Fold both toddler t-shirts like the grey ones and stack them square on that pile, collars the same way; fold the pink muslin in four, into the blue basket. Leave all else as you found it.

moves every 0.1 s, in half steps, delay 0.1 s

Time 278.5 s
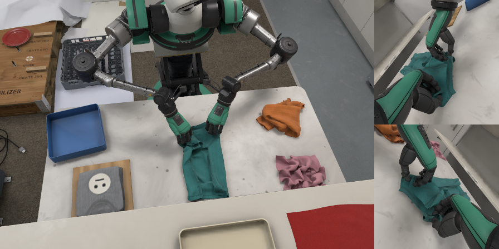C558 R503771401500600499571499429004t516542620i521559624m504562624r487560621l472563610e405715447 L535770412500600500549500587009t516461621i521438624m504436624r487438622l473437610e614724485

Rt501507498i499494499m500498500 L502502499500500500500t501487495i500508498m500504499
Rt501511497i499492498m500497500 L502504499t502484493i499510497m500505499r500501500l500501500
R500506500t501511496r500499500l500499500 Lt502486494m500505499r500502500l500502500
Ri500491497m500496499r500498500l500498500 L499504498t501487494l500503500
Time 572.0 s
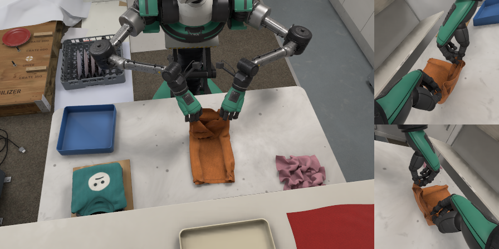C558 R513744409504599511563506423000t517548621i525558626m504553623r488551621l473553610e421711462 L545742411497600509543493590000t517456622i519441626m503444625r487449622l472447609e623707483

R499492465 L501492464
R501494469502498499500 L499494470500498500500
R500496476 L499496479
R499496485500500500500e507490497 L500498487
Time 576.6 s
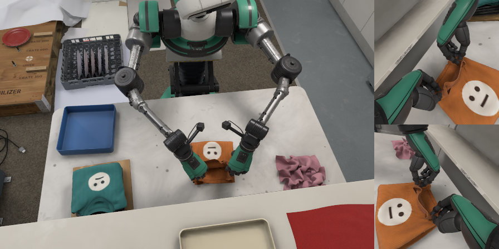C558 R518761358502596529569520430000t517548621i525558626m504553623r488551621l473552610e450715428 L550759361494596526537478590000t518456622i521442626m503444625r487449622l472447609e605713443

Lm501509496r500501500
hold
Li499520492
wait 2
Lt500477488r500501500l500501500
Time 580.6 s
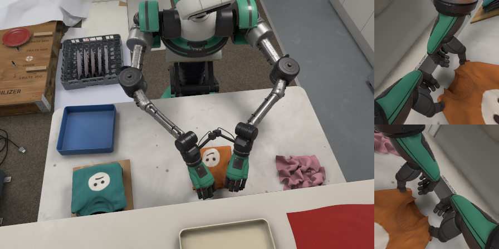C558 R523762339500600491557493418034t515522624i521571625m504571625r488572622l473573610e454714427 L548761345503600492529507595034t515477625i521428625m504428625r488428621l472426610e604713442

R500492500t500498500i500502500m500502500r500502500l500503500 L501492502t500502500i500499500m500498500r500498500l500498500
R498484501500498500500t500494500i500506500m500506500r500506500l500507500 L501484502501502502500t500506500i500494500m500494500r500494500l500494500
R496472502500494500500 L503474501501504502500
R492466502502492499500 L507470501501504502500
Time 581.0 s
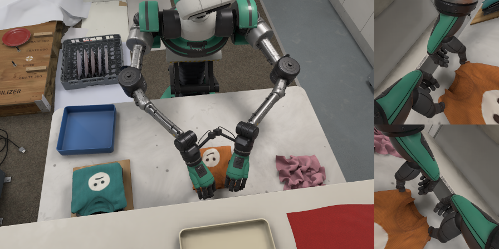C558 R523759339501600491558493419043t515518624i521576625m504576625r488577622l472579610e453713427 L549758346502600492531507595043t515482625i521424625m504424625r488423621l472422610e604713442

R484466503 L511466504503506501500
R477470508504496498500 L515470508504506503500
R471474518504496500500 L521474517504506503500
R468476526504496500500 L525476524505506502500e529486515
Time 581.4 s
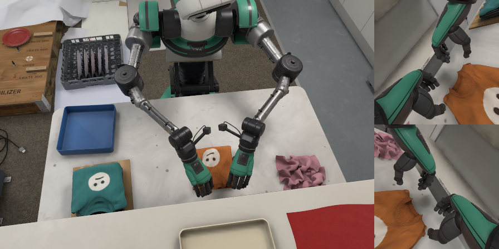C558 R519754340502600493561494421046t515516624i521577625m504577625r488578622l473580610e450711427 L551753347500600494534506594046t514483625i521422625m504423625r488422621l472421610e606711443

R464482531504498500500 L528480527504506500500e531486519
R464488532504498500500 L528486527503506501500
R473494526504498500500 L522492523504504503500
R482498518 L515498517
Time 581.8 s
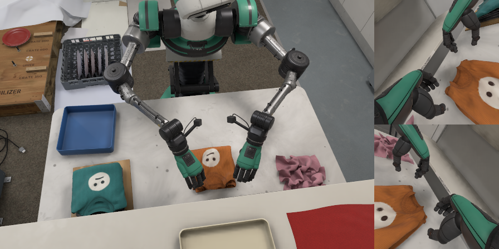C558 R512750347502600496562496422046t515516624i521577625m504577625r488578622l473580610e440710429 L557749353499600496538504592046t514483625i521422625m504423625r488422621l472421610e613709447

R490500507
hold
R498500501 L500498500
hold
hold
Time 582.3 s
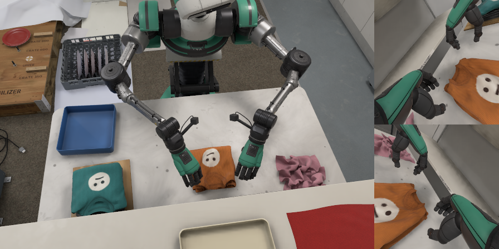C558 R510750348502600497563497422046t515516624i521577625m504577625r488578622l473580610e437711430 L558749354498600497539503592046t514483625i521422625m504423625r488422621l472421610e615709449

R501498502
R503500501 L498502501500502500500
R504504498 L496504497502502499500
R509510496503498501500 L490510494
R513516494 L487514491504502498500
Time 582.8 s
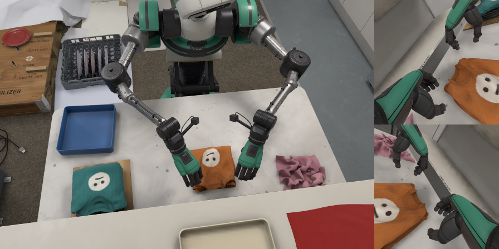C558 R510751348501600497563497422046t515516624i521577625m504577625r488578622l473580610e437711430 L558749354499600498539503592046t514483625i521422625m504423625r488422621l472421610e614709448

R516520492504500503500 L481520489504504498500
R517522490504500503500 L481524487503504496500
R521524488504498503500 L478526486503504496500
R522526490504498503500 L478526486505504497500
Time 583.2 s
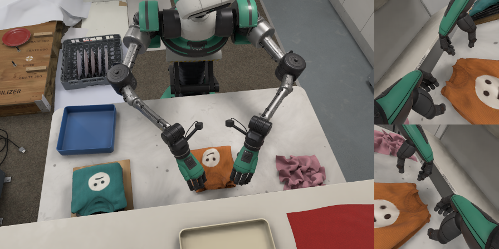C558 R514756346500600500564500423046t515516624i521577625m504577625r488578622l472580610e443712429 L554754351501600500542499591046t514483625i521422625m504423625r488422621l472421610e609710445

R520524491504498503500 L478524486
R516522492504500503500 L481520487504502498500
R513516494504500503500 L487516491503502496500
R509510496 L490510494501502497500
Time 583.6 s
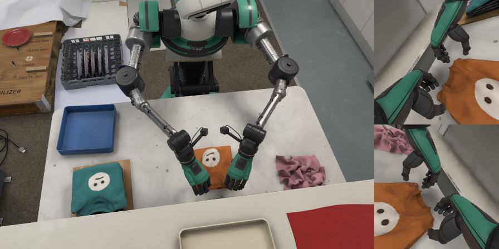C558 R518761344497600503564504423046t515516624i521577625m504577625r488578622l473580610e451713427 L549759348502600504544495590046t514483625i521422625m504423625r488422621l472421610e602712441

R507506497 L494506496
R502502499500500500500
R501500502
hold
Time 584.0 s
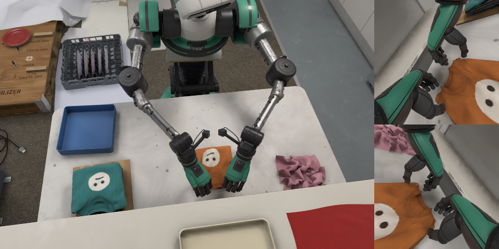C558 R519762344497600504564505424046t515516624i521577625m504577625r488578622l473580610e454714427 L548761347503600504544495590046t514483625i521422625m504423625r488422621l472421610e599713440

hold
R499502498t500498500i500502500m500502500r500502500l500502500 L500502500502500499500t501503500i500498500m500498500r500498500l500498500
R499506498501500502500 L499506498
R501512497504500503500i500502500 L498512496502500499500
R501516497504500503500 L499516498504500500500t500501500
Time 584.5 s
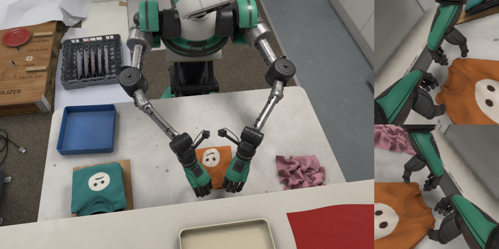C558 R519763344497600504564506424048t515515624i521578625m504578625r488579622l472581610e455714427 L548761347503600505544494589049t515485625i521421625m504421625r488421621l472419610e599713440

R501518497504500503500 L499518498506500499500
R500518496502500504500 L498518496
R500514496502500504500 L500514496503500496500
R502508499 L501508497
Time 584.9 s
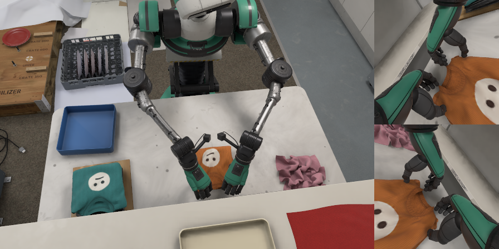C558 R519767343494600507564509424049t515515624i521579625m504579625r488580622l472582610e459714427 L548765346503600509544491589050t515486625i521421625m504421625r488420621l472419610e596714439

R500502500 L500502500
hold
hold
hold
R500502500 L500502500
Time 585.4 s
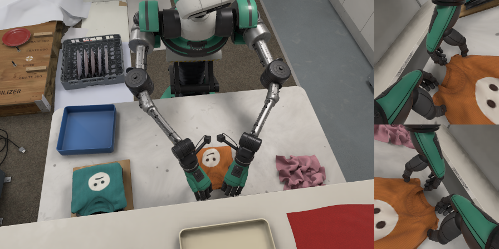C558 R519768343493599508564510424050t515515624i521579625m504579625r488580622l472582610e460715427 L548767346505599510544489589050t515486625i521421625m504421625r488420621l472419610e594714439

R498506501 L500506500
R499510503 L499508503
R499512503 L499506503t499499499
R498512501 L501504502
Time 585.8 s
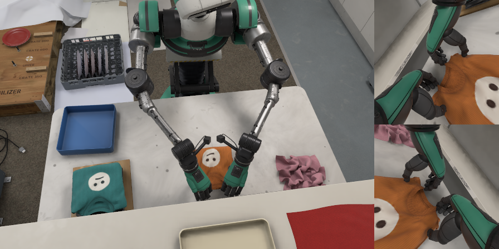C558 R519770343493599508564510424050t515515624i521579625m504579625r488580622l472582610e460715427 L548768346505599509544489589050t515486625i521421625m504421625r488420621l472419610e594715439

R500510500
R501506502 L500502500
R501506502 L500504500t501500500
Rt501500500m500501500
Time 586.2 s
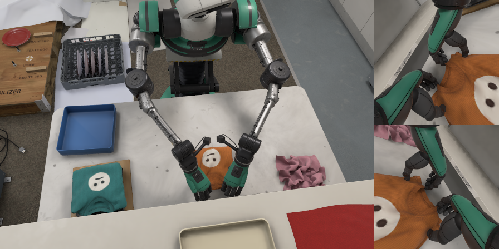C558 R519771343493600507564510424050t515514624i521579625m504579625r488580622l472582610e460716427 L548769346505599509544489589050t514486624i521421625m504421625r488420621l472419610e594715439

R498508501 L500504500t501500501
L500506500
Ri501501501
L500504500
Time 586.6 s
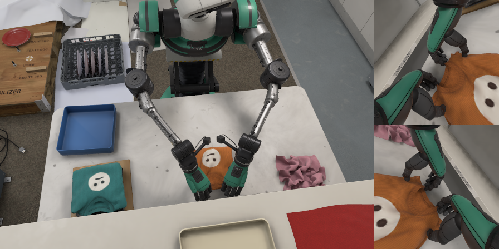C558 R519771343494600507564509424050t515514624i521579625m504579625r488580622l472582610e460717427 L548769347505599509544489589050t514485624i521421625m504421625r488420621l472419610e594715439

Rm501501500
Ri501502500 L500506500t501500500
hold
Rt500499500
Ri500502500m499500500
Lt502501500
hold
Li501500500
Rt500503500i500499500r500496500l500496500 L500506500t501498500i500501500m500501500r500505500l501504500
Rt500509499i500496500m500498500r500494500l500494500 Lt501492500i500504500m500502500r500506500l501505500
Rt501514498i500493499m500496499 Lt501487498i500507499m500504499
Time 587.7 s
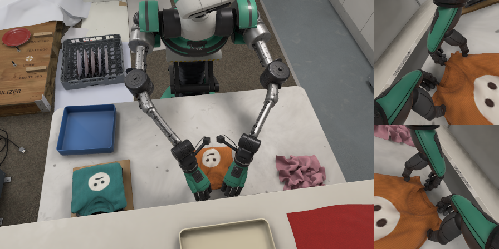C558 R519772343494600507564509424050t515514624i521579625m504580625r488579622l472581610e459717427 L548769347505599509544489589050t515486624i521421625m504421625r488421621l472419610e594716439

Rt501515498i500492500m500495500 Lt501485498i500507499m500504499r500503500l500503500
Rt501514497i500490499m500495499r500497500l500497500 L502508499t501484497i500508499m500505499r500503500l500503500
R498506501t500507499i500494500m500496500r500496500l500496500 Lt501490499m500504500r500504500l500504500
Rt499501500m500496500r500495500l500495500 L500506500t501496500i500503500r500504500l500504500
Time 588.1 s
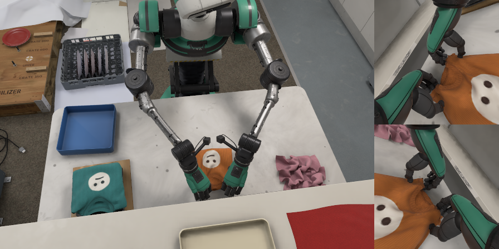C558 R519772343494600507564509424029t516529622i521572625m504575625r488574622l472576610e460717427 L548769347505599510544489589032t515474623i521428624m504425624r488427621l473425610e594716439

R498506501t499497501r500495500l500495500 L500506500t500500501m500502500r500504500l500504500
R498508501t499496502r500496500l500496500 Lt500502501m500502500r500504500l500504500
Rt500496502i500500501r500497500 Lt500503501i500499500
Rt500496501r500498500l500498500 Li500499501r500502500l500502500
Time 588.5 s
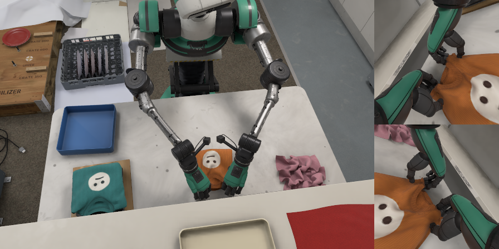C558 R519772343494600507564509424026t515529623i521568624m504571625r488567622l472569610e459717427 L548769347505599509544489589026t515471623i521431625m504429625r488432621l473430610e594716439

Rm500499501r500498500l500498499 Lt500503501
Rr500499500 Lt500504501
Rt500496500i500502500m500501500r500503500l500503500 Lt500505501i500499500m500499501r500497500l500497500
Rt500494501i500505500m500503500r500508500l500508500 Lt500507501i500497500m500497501r500493500l500494500
Rr500508500l500509500 Lt500507501r500493500l500493500
Rt500495501i500506501m500503501 Lt500508501r500495500
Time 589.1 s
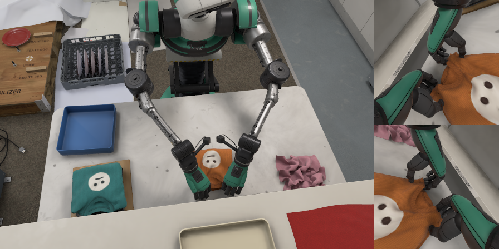C558 R519772343494600507564509424032t515523624i521569624m504571625r488570622l472572609e459717427 L548769347505599509544490589031t515474623i521428625m504428625r488429621l473428610e594716439

Ri500506501m500503501 Li500499500
Rt500497500i500507501m500503501r500501500 L503510501t501506501
Rm500504501 Lt501505501
Rt500501500i501505502m500502501r500498500l500498500 L502508499t501499501i500502500m500501500r500505500l500504500
Ri500504501l500497500 Lt501493499i500504499m500502499r500507500l500506500
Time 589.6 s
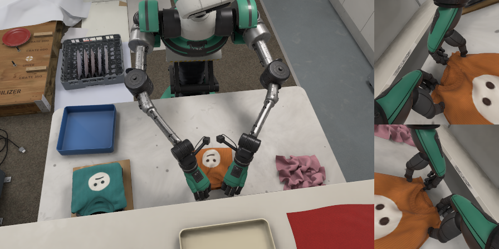C558 R519772343494600507564509424038t515519625i521571625m504572625r488574622l472576609e459717427 L548769347505599509544490589038t515479624i521427625m504427626r488426622l473424610e594716439

Rt500507499i500500501m500499500r500494500l500494500 Lt501488498i500506499m500504499r500506500
Rt501511498i500497499m500497499r500495500l500494500 Lt501488498i500506499l500504500
Rt501516497i500494499m500495499r500495500 Lt501484497i500507499m500504499r500501500
Rt501514497i500493499m500495499l500497500 Li500506499m500504499r500502500l500502500
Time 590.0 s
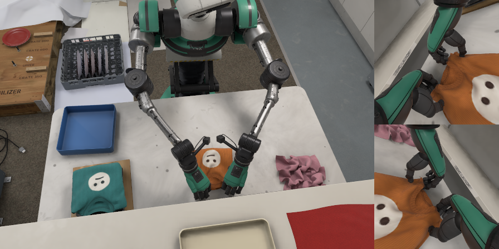C558 R519772343494600507564509424031t515525624i521570625m504572625r488569622l472571609e459717427 L548769347505599510544489589027t515473623i521432625m504430625r488433621l472430610e594716439

Rt501516495i500491498m500494499r500498500l500498500 Lt501487497i500506499m500505500r500503500l500502500
Rt501511497i500492499r500497500l500497500 L500508500t501492498m500504500r500504500l500503500
Ri500494499m500495500r500496500l500496500 Lt501491498i500506499m500504500l500504500
R498506501t500502500r500496500 Lt501494498r500503500l500504500
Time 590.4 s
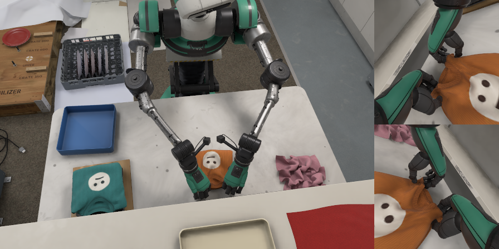C558 R519772343494600507564509424007t517542620i521561623m504565624r488566622l472568609e459717427 L548769347505599509544489589013t515464622i521437624m504434624r488435622l472433610e595716439

Rt500500501i500498500r500496500l500496500 Lt501496500i500503500r500503500
Rt499497502i500499501r500497500l500497500 Lt500499500i500501500r500503500l500502500
R498508501t499495502i500500501m500500501l500497500 Lt500501501m500501500l500502500
Rt499495502r500498500l500498500 L501508502t500502501i499500500r500502500
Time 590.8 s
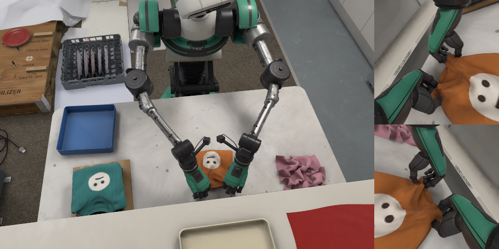C558 R519772343494600507564509424006t516540622i521560624m504562624r488560622l472562609e459717427 L548769347505599509544490589012t515464622i521438624m504436624r487439622l472437610e595716439

Rt499496501i500501500 Li500501500
Rt499495502i500502501r500501500l500502500
R496510500t499493502m500500501r500503500l500504500 Lt501496499i500504499m500503500r500501500
Rt500498501r500499500l500499500 Lt501490497i500507498m500504499l500501500
Rt500504499i500499500m500499500 Lt501490497m500504499
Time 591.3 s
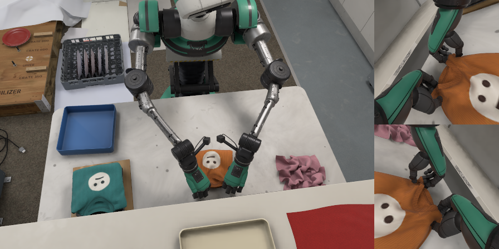C558 R519772343494600507564509424011t515536623i521560624m504562625r488560622l472563609e459717427 L548769347505599509544490589012t515464623i521438625m504436625r487440622l472438610e595716439

Rt500504499r500497500l500496500 Lm500504499r500501500
R498510501t501507498i500498499m500498499r500498500 Lt502485495i499509498m500505499l500501500
Rt501509497i500496499m500497499 Lr500502500
R498508501t502515494i500492497m500496498 Lt503478490i499513495m501507497l500501500
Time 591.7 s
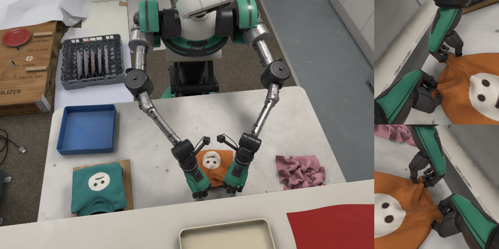C558 R519772343494600507564509424007t515539622i521559624m504561624r488558622l472560609e459717427 L549769347505599509544490589006t516461622i521441624m504439625r487441622l472440610e595716439

Rt502519492i499490497m500495498 Lt502479491i500513495m501507497r500503500l500502500
R497508499t503521491i499488496m500495498 Lt503477489i500514494m501508497
Rt503521490i499487495m500495498l500499500
Rt503522489m501494498r500499500 L498508501t503477489i499515494m500508497l501501500
R497510499t503522489i500486495r500498500l500498500 Lr500501500l501501500
L500508500m500508497
Ri499485495m500493498 Lt503477489i499516494r500502500l500502500
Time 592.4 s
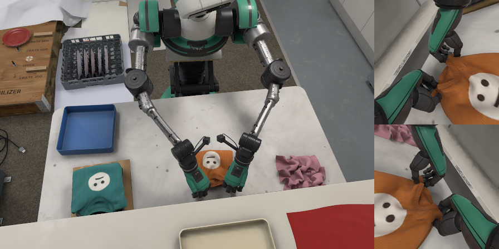C558 R519772344494600507564509424000t516543621i521559624m504558624r488557622l472559609e459717427 L549769347505599509544490589002t516458622i522441625m504441624r487444622l473442610e595716439

Rt503523489r500499500l500499500 Lm501509497
R498508501
Rt503524488i499484494m500493497r500499500l500498500 Lt503476489i498517494
Rm500492497r500498500 Lm500509496
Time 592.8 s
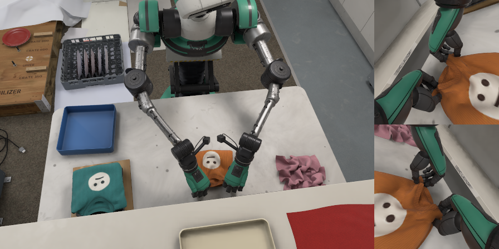C558 R519772344494600507564509424000t516543622i520559625m504558625r488555622l472557609e459717427 L549769347505599509544490589002t517458622i522441625m505441625r487446622l472444610e595716439

Lt502476488r500501500l500501500
Rt503524488 Lt502475488i498518493m500510496r500502500l500502500
hold
R497506499i500483494
R497500499 L496508502t503474487r500502499
R498492501t503525487 L497504504i497518492m500511495
R499484503m501492497r500499500l500499500 L498496505
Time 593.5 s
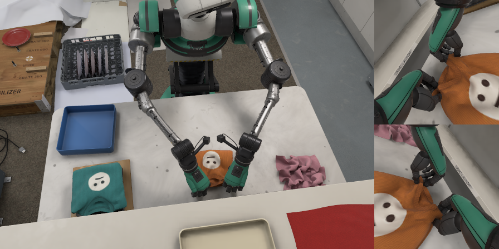C558 R519772344494600507564510424000t516543622i521559625m504557625r488553622l472555609e459717427 L549769347505599509544490589001t516458622i523442626m504441625r487447622l472446610e595716439

R500478504i499482493 L500488504
R501476506 L501480506m501510496
R501474506t503526487 L499474507
R499474507m500492496 L499472507
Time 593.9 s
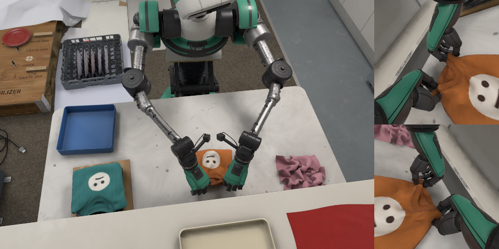C558 R518768344493600507564510424000t517543622i522558626m504557625r488552622l472555609e457715427 L548766348505599509544489589001t515458622i520441626m503443625r487448621l472446610e597715439

R499476507l500499500 L499474507i500519492l500501500
R499478507r500499500 L499478507
R500482504 L500484504
R499488503m501492496 L499488503
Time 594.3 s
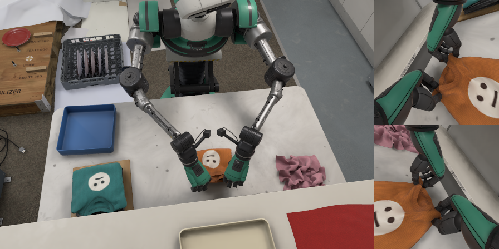C558 R518762346493600507564510424000t517544622i523558626m504556625r488552622l472554609e454714427 L548761349505599509544490589001t516458622i522442626m504443626r487448621l472447610e598713440

R499494503503500501500 L499492503
hold
R501500502500500500500
hold
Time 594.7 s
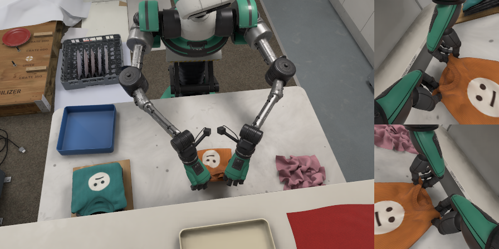C558 R518761346493599508564511424000t517544622i523558626m504556625r488551622l472554609e455713427 L548759350505599509544489589001t516458622i522442626m504443626r487448621l472447610e599712440

R500500500
hold
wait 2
R499494503 L501496502
R500488504497500499500 L499488503
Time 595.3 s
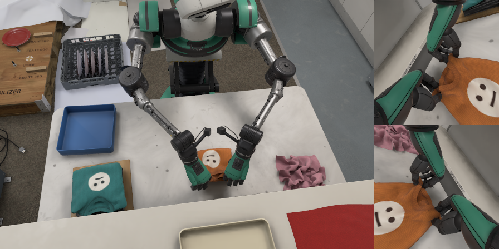C558 R518761346493599508564511424000t517544622i523558626m504556625r488551622l472554609e454713427 L548759350505599509544489589001t516458622i522442626m504443626r487448621l472447610e599712440

R499480507 L500478504
R501472511 L500472509
R501466511 L501468511
R499464512 L501466511
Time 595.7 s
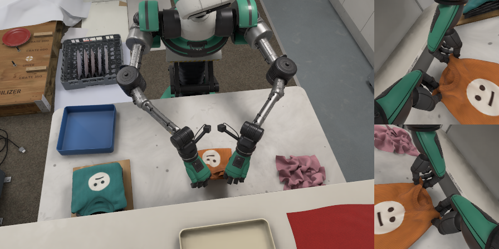C558 R518757347494600507564509424000t517544622i523558626m504556625r488551622l472554609e452712427 L548755351505599509544490589001t516458622i522442626m504443626r487448621l472447610e600711440

R499462512 L499462512
R499462512 L499460512
R500462513e489478501 L499462512e510478502
R500462513 L499462512
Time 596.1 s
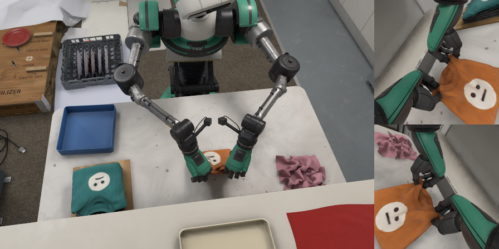C558 R518749350494600507564509424000t517544622i523558626m504556625r488551622l472554609e450709427 L548747353505599509544490589001t516458622i522442626m504443626r487448621l472447610e602708441

R499462512 L499460512
R499462512 L499462512
R497462512 L499464512
R497462512 L499462512
